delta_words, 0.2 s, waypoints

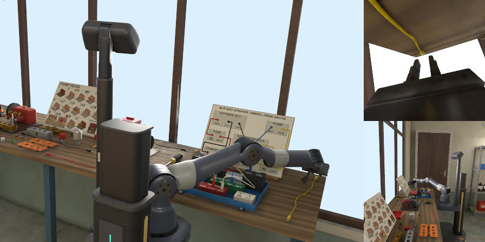R 691 640 1571, 42 57 70, -86 0 51, 25. Base. Camera 674, 2 26 96, 100 -7 0

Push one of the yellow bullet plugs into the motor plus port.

R down 2 tipaway 0 B500500500
